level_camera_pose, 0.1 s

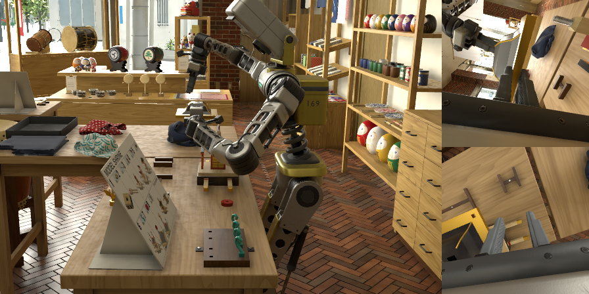R -125 312 2210, -26 97 4, 14 0 99, 36. L -85 383 1975, -3 -1 100, -1 100 1, 12. Base. Camera 640, 0 24 97, 100 -2 0
R469578802474597504514500599036 L479596744497499600499600501012 B500500500

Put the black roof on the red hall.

L490594737499499600500600501000
